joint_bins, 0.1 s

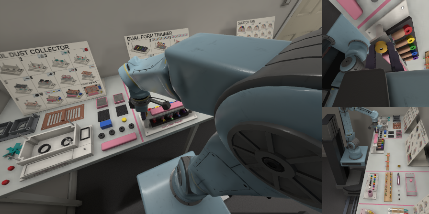R joints 18 -11 35 129 -13 72 -73, 313 104 114, 0 -1 -100, 91 -41 0, 24. Torso joints 296. Base. Camera 13 154 502, 61 -26 -75, -38 -92 0

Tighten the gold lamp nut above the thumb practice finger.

128 128 128 128 128 128 128 64 128 128 128 128
